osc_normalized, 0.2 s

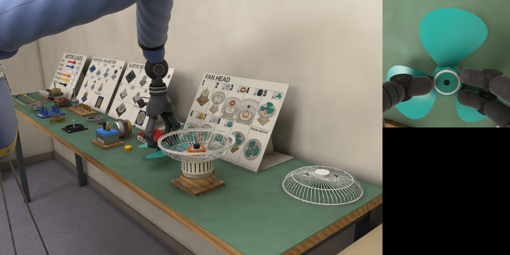R 628 -149 65, 1 0 -100, 81 59 0, 31, tips 0 -28 159, 15 26 160, -15 25 160. Base. Camera 278 -1352 490, 34 90 -28, 93 -37 -4

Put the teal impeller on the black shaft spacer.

[0.000, 0.000, 0.000, 0.000, 0.000, 0.000, 0.78, 0.000, 0.000, 0.000, 0.000, 0.000, 0.000, 0.000, 0.000, 0.000, 0.000, 0.000, 0.000]
